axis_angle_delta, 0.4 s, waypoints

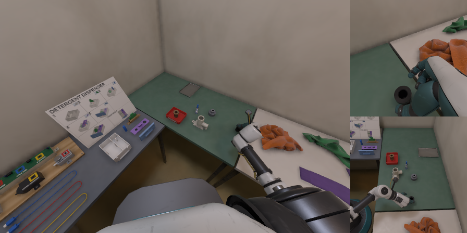R 434 -540 93, 65 -2 -76, -4 -100 0, 41, tips 15 9 124, 15 85 125, 6 43 74, -10 41 66, -21 39 60. Base. Camera 68 -19 719, 63 -11 -77, -17 -98 0

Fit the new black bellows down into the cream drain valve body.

position: 1.4 -0.3 -2.6; gripper: 3.3; thumb: 0.0 0.2 0.0; index: 0.1 -0.4 0.0; middle: 0.0 0.0 0.1; ring: 0.0 0.0 0.1; little: 0.0 0.0 -0.1
base: 0.0 0.0 0.0
